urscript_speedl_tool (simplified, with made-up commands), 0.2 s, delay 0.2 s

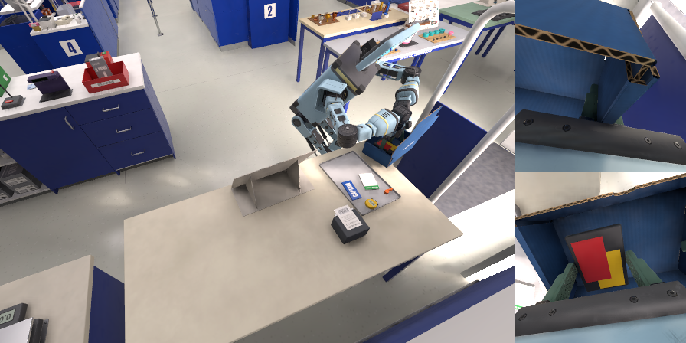R 707 988 1019, -1 100 0, 79 1 61, 79. L 855 1035 1106, 26 90 -35, 80 0 60, 9. Base. Camera 1065, -4 76 65, 100 5 0

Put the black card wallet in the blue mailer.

right: speedl(in_tool([0.000, 0.000, 0.094, 0.00, 0.00, 0.00]), a=5)
right: rq_move(82)
left: speedl(in_tool([0.000, 0.000, 0.000, 0.00, 0.00, 0.00]), a=5)
left: rq_move(240)
set_base([0.000, 0.000, 0.00])
